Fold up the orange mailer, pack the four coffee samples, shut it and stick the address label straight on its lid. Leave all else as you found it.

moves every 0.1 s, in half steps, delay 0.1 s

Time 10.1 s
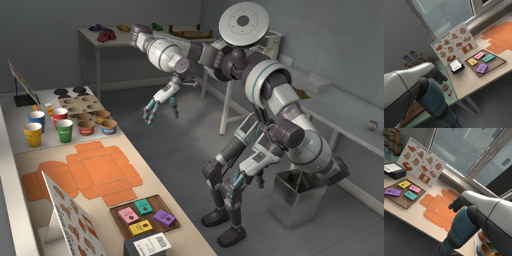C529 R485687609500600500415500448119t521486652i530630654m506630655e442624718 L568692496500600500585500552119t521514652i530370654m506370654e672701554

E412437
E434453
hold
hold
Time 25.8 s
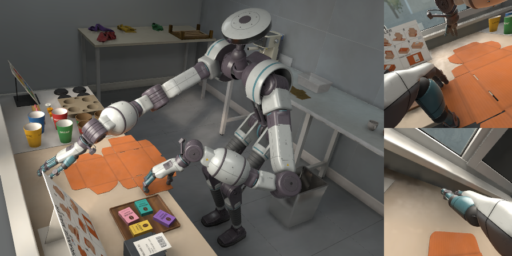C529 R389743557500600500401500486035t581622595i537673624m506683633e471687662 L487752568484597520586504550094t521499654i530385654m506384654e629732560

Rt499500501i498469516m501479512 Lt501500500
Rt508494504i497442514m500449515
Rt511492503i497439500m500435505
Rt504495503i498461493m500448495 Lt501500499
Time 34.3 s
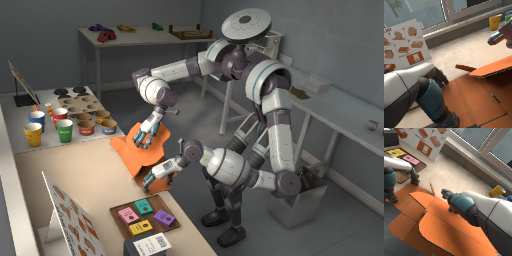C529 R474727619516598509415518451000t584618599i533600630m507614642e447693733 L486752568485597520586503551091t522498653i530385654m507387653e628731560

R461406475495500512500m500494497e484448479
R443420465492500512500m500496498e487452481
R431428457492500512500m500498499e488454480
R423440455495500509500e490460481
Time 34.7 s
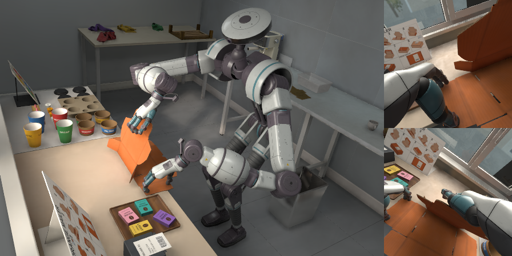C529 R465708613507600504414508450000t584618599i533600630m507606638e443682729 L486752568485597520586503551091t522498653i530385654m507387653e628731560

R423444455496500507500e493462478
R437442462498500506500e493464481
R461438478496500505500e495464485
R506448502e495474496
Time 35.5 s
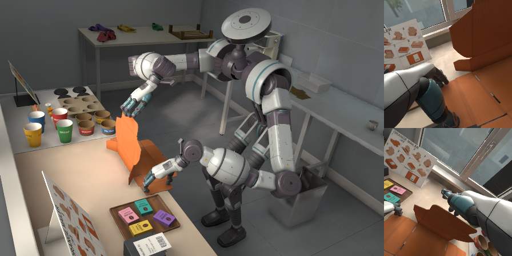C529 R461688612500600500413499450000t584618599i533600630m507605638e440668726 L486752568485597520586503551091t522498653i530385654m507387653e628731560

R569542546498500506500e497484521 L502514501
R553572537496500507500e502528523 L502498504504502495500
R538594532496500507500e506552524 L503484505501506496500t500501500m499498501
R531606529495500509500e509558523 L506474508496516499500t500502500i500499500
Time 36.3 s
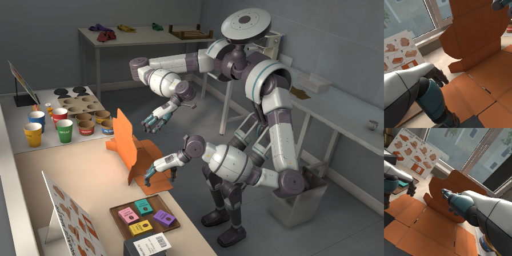C529 R480720626486599492414484451000t584618599i533600630m507605638e442677736 L489746571488598514594507533095t521500653i530385654m506384654e630726555

R528608529494500510500e520564520 L517494520485536505500
R526602535491500516500e522560524 L514492520483536504500
R522596542489500519500e527564533 L509494521483534504500
R517590548486500525500e531570547 L499498520485534503500
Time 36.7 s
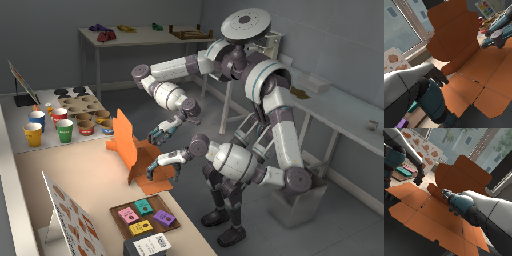C529 R485742633476596486417472452000t584618599i533600630m507605638e446690740 L493745575487599505599512507095t521500653i530385654m506384654e635720551

R511588554484500528500e535566551 L492500522486534504500
R510582559481500531500e534556550 L485498521485534505500
R515580563480500533500e532552543 L483502523483532504500
R522578566483500533500e534552534 L483500523483532504500
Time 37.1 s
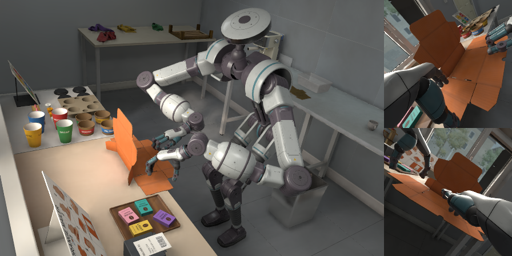C529 R487759644457587475425450457000t584618599i533600630m507605638e452703750 L491745579484599497597515481095t521500653i530385654m506384654e633717549

R530574567484500531500e544560538 L485500521485534503500
R530578557485500527500e564576554 L486500522486534504500
R525588542486500522500e581586569 L486502522485534505500
R509592521491500516500e580578560 L485500524483534504500
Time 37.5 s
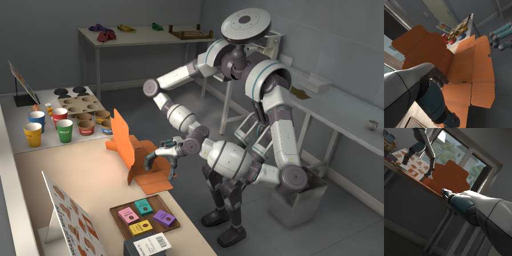C529 R493775656440572466437431464000t584618599i533600630m507605638e462716760 L487745583480597490589514457095t521500653i530385654m506384654e628715547

R492586504494500510500e567560544 L483500523483534504500
R473562488496500507500e546538529 L485502521483534504500
R462534480e521516513 L484502518483534504500
R463510479499500502500 L485502521483534504500
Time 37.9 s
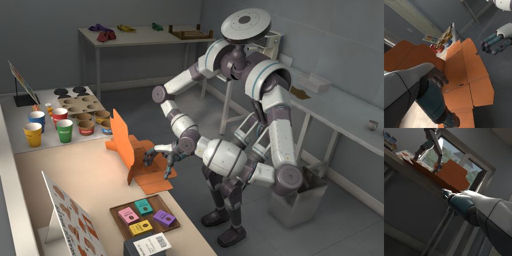C529 R490790656435566463443425467000t584618599i533600630m507605638e476729769 L484745588473595483575510434095t521500653i530385654m506384654e623714545

R473502485 L485502521485534503500
R487500491 L478502520485532503500
L470506517487528502500
L453510512490520502500
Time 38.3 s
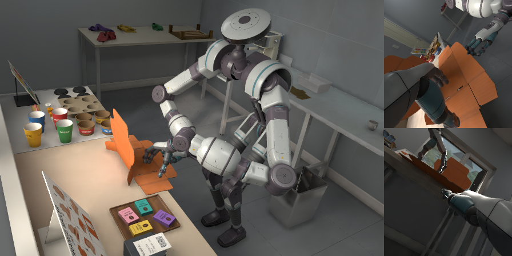C529 R485790654434566463443425467000t584618599i533600630m507605638e476729769 L479745592466592479557503418095t521500653i530385654m506384654e616713544

L437518507494512500500
L441526502497506500500
L456532499
L479532497
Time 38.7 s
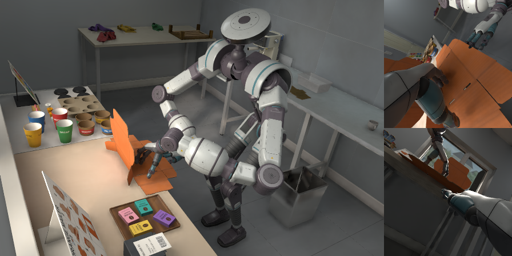C529 R485790654435566463443425467000t584618599i533600630m507605638e476729769 L469748593464591479550500413095t521500653i530385654m506384654e604716547

L493532499
L500528500
L501530498
hold
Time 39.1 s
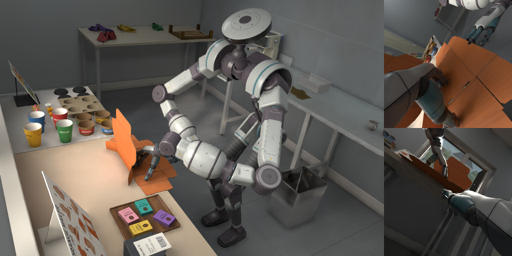C529 R486790654434566463443425467000t584618599i533600630m507605638e476729769 L466753593462590481549502413095t521500653i527385654m506384654e602718548

Li503499501
Li504499501
hold
Lt502499500i505499500
hold
R497500500 Li506498500
Li506499501
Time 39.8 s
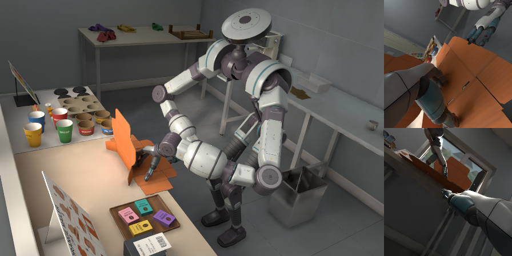C529 R486790654434566463443425467000t584618599i533600630m507605638e476729769 L466753593462590481549503413095t520500653i528385654m506384654e603718548

R497500500 Lt502499500
L498528499i506499501
hold
hold
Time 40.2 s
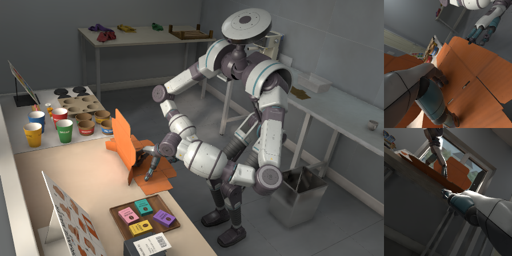C529 R486790654434566463443425467000t584618599i533600630m507605638e476729770 L466752593461590481550503413095t521500653i529385655m506384654e603719548

R497486500501500498500 Lt502499501i506498500
R497468500501500496500e489484507
R496446502502500494500e481474513 Li506498500
R496434502505500491500e480468517 Li506498500
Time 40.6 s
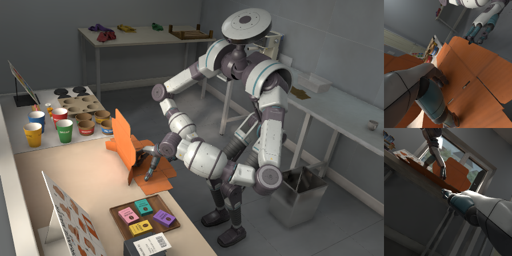C529 R486785654436567463442426467000t584618599i533600630m507605638e475727771 L466752593461590481550503413095t521500653i529385655m506384654e603718549

R499432502510500482500e478464520
R497434500514500475500e474460518
R496436499517500470500m500502499e473460514 Li506498500
R494440498519500469500e472460508
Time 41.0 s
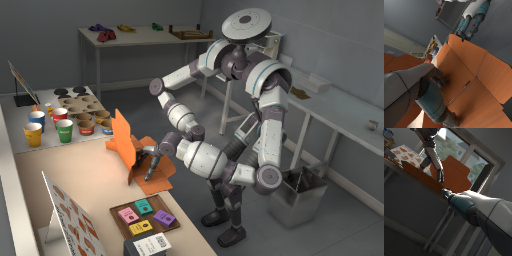C529 R487772655445578469433437462000t584618599i533600630m507603638e470720774 L466752593462590480550503414095t522499654i529384655m506384654e603718549

R490442494519500466500m500503499e471458504
R485444490519500466500e469454497 Li507498500
R479448487519500466500m500503500e465452491
R476454485520500467500m500503500e464452487
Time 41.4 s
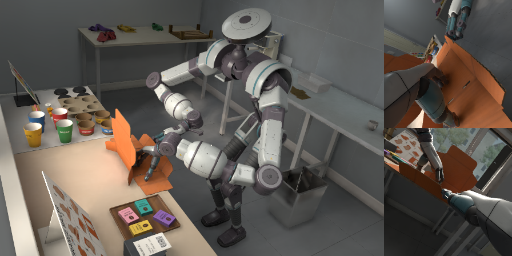C529 R486762655462590478422456456000t584618599i533600630m507604637e465712775 L466752593462590480550503414095t522499654i530384655m506384654e603718549

R470460483521498466500m500503500e465450486
R463464479520498464500e466448484 Lt501500499
R454474474520500464500e467452483
R448482469519500466500m501503501e471456478
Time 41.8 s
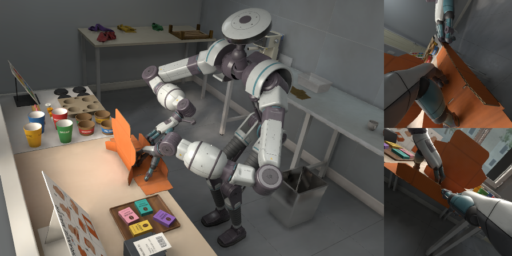C529 R481753652487599493414485451000t584618599i533600630m507605637e458702772 L466752593461590480550503414095t522500653i530384654m506384654e603718549

R449494470519500466500m501502501e475464476 Lt501500500
R454506474519500466500e481474476
R464516480519500469500e485484477 Li506499501
R473520485515500473500e490490481 Lt501500501
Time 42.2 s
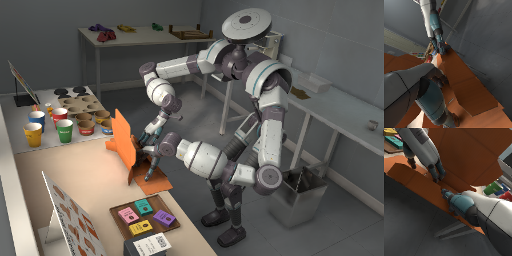C529 R474751648507600505414509451000t584618599i533600630m507604637e452695768 L466752593461590481550503414095t522500653i530384654m506384654e603719549

R482526490510500479500
Rm500511504
R490530497506498487500m500514505
Rm500516505 Li506498500
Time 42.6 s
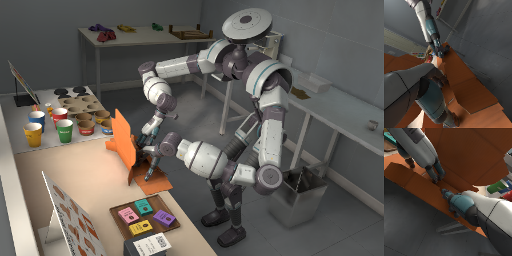C529 R472750647515598509414518452000t584618599i533600630m507597634e451693765 L466752593461590481551503414095t521500653i530385655m506384654e603719549

Rm500517505
Rm501519505
Rm501520505
Rm501521505 Li506498499
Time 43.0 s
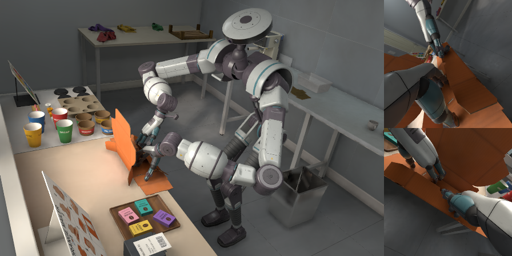C529 R473750647515599509414517451000t584618599i533600630m506598636e451693765 L466752593461590480551503414094t521499654i530384655m506384654e603719549

Rm501522504
Rm501523504
Rm501523503
R490530497503498490500m501524503
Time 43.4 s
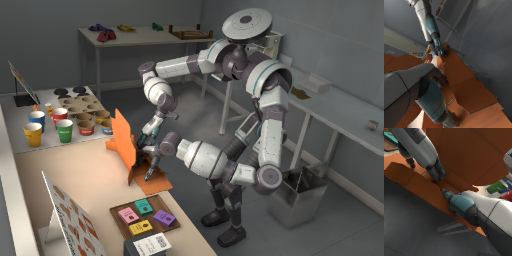C529 R473750647515599509414517452000t584618599i533600630m507599637e451693765 L466752593461590480551503414095t521499653i530384654m506384654e603719549

R493528499502498494500m501524503 Lt502501500i507499501
R500524506497498500500m501524502
R508516512495498506500m501523502
R517496523493498505500m501516500
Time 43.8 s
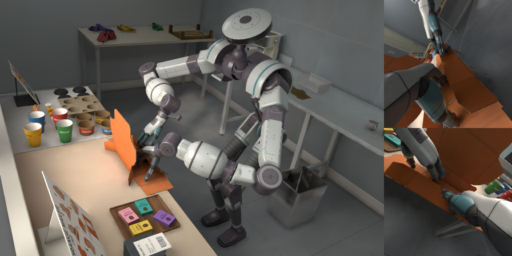C529 R474751648509599505413510451000t584618599i533600630m507611640e452695767 L466752593461590480551503414096t521500653i530384654m506384654e603719549

R520472532494498500500m501509500 Lt502500499
R506452545494498495500m500501499e506460561
R484446552493500489500m500498499e509440582
R453454555490502484500m499495498e523430606 Lt501500500i506500500
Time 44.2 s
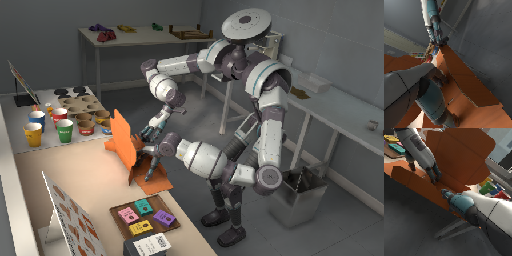C529 R477744656506600500414505450000t584618599i533600630m508622640e454692775 L466752592461590481550503414096t522501652i530383654m506384654e603719549

R429470553486502483500m499494499e536430618 L500526503
R411488553485502484500m499490499 L500516503t501499501
R405500550485502484500m499488499 L502506501i506500501
R406504546483504486500 L502490501
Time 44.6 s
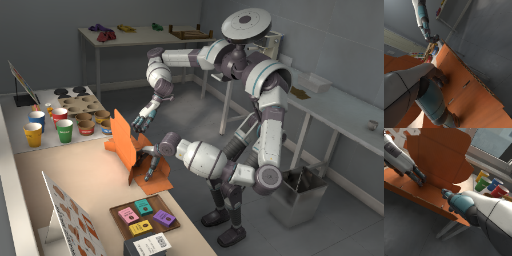C529 R463738667517598491414510450000t584618599i533600630m507613638e460678798 L466752593462590481550503414096t522501653i531384654m506384654e603718549

R414502540485504487500 L502476501495502496500t499499500i504501501
R436502532489502491500m500498500 L502472501t499500500i500501500
R458502522493502496500 L501480498i495501500
R481504510496502499500 L501492498
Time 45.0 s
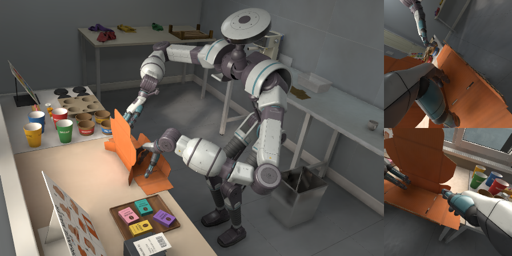C529 R449738673524595482414513450000t584618599i533600630m506606637e468670812 L466748593463591479550501413095t522499653i535384655m506384654e601717548

Li496500499
hold
hold
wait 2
R502500501
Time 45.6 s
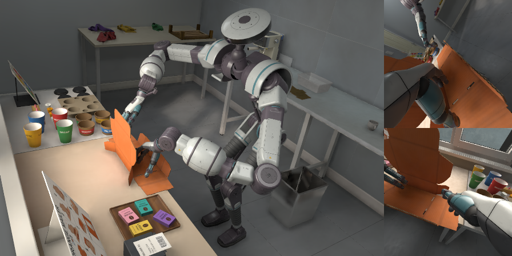C529 R447739674525595480414512450000t584618599i533600630m507605637e469669813 L466747593463591479550500413095t522500653i530384654m506384654e601716547

hold
R502500501
hold
hold
hold
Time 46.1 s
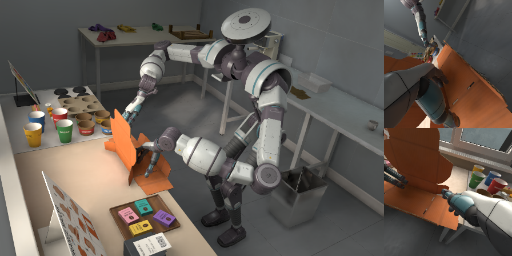C529 R447739675525595480414512450000t584618599i533600630m507605637e469669813 L466747593463591479550500413095t522500653i530384654m506384654e601716547

Rt502497501i500501502
Rt514473518i499507514m500503504
Rt507435541i498519522m500510510
Rt473402552i497531517m500517514
Rt429396536i497520508m499516511
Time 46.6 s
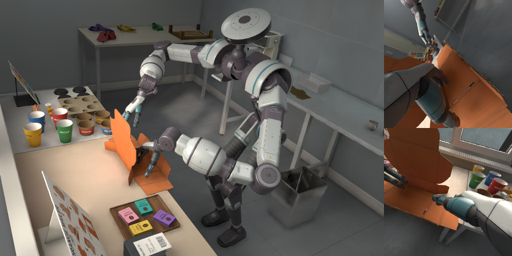C529 R447739675525595480414512450000t596592617i532610645m506610642e469669813 L466747593463591479550500413095t522500653i530384654m506384654e601716547

Rt434428515
Rt463464499m500508503
Rt488486497i500499501
Rt493495498
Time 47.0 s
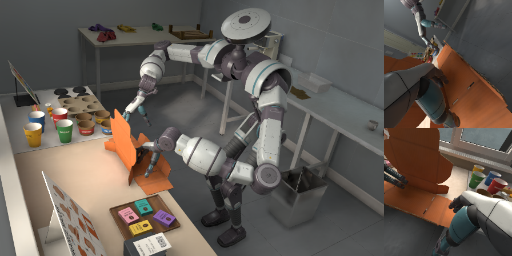C529 R447739675525595480414512450117t529491654i530631653m506627654e469669813 L466747593463591479550500413095t522500653i530384654m506384654e601716547

Rm500501500
hold
hold
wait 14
R497502497t499507502i500496501m500499500 L500496503501496498500t499499500i500503500m500501500
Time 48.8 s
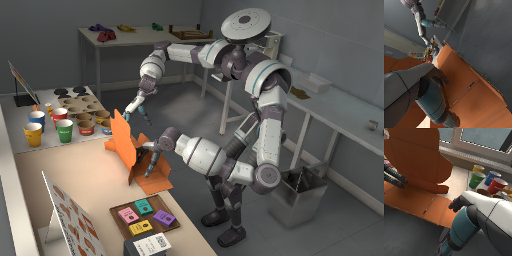C529 R447739675525595480414512450119t522486652i530630653m506631654e469669813 L466747593463591479550500413095t522500653i530384654m506384654e601716547

R490502494t499510502i500492501m500495500 L500490506503488500500t499495500i500506500m500505500
R481504489500500497500t500513501i500490501m500492500 L501484511506478500500t500492500i500509500m500508500
R476506485t500512500i500490500m500490500 L504480514510470498500t500489500m500510500
R473506482t500510500i500490500m500489500e484502481 L504476517511466496500t500489500i500507500m500510500
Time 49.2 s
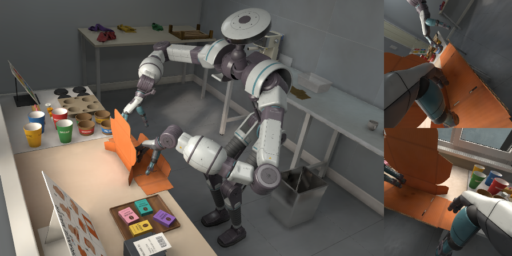C529 R445739673525595480414513451108t521496654i530622655m506626654e469670812 L466745594466591478557502418086t521496653i530390654m506389654e601717548

R469506481498500499500t500510500i500490500m500489500e486506480 L504474520511464496500t500496500i500506500m500505500
R466506481t500510500i500490500m500489500e486506480 L503474518510464498500t500497500m500504500
R469508481500500497500t500511500i500489500m500489500e486510480 L503474518510464498500t500497500i500503500m500501500
R469506481t500511500i500489500m500489500 L504474517510462498500t501486499i500509500m500505499
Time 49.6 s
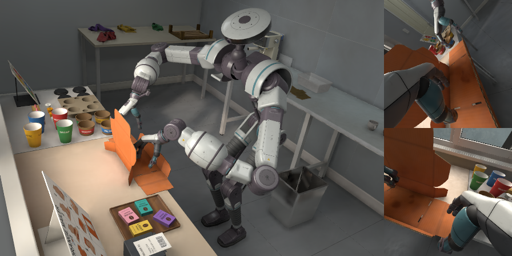C529 R439741670527594480414514450081t522509653i530609655m506612654e465672808 L467740597474594478576506435069t521487653i530398654m506397654e600720550

R470508483500500497500t500509500i500489500m500489500 L504474517510462498500t500499500i500501500m500501500
R469506481t500509500i500495500m500489500 L504474520511464496500t500502500
R466506481498500499500t500501500i500495500m500495500 L506476521511464496500
R467506480498500499500t500502500i500496500m500495500 L507482522510462498500
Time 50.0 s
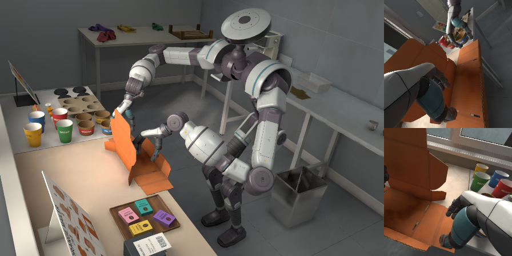C529 R431742665529594480415515450054t521522653i529596655m506597654e463674803 L469734602483596480592509462063t522483653i530401654m506400654e597725554

R469506481498500499500t500498500i500499500m499500500 L510488522510462498500
R469506481498500499500t500509499i500494499m500496499 L513494524510464498500
R469506481498500499500t500501500i500499500m500499500 L514498527511464496500
R469508481498500499500t500503500i500498500 L515500529511464496500
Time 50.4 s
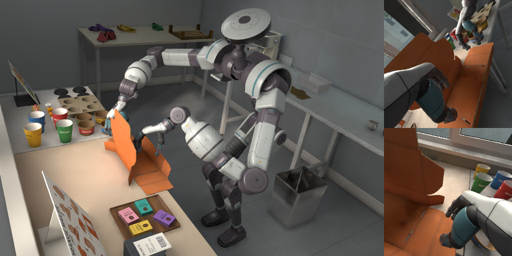C529 R426743662530593479415516450051t521522653i529593655m506595654e460676799 L471732606488598483598509485064t521485653i530400654m506399654e592730560

R469508481498500499500t500498500i500502500m500499500 L515498529511462496500
R469508481500500497500m500499500e487502476 L516498527508462496500
R469506481 L516498527508464496500
R469506481498500499500 L515498526511464496500
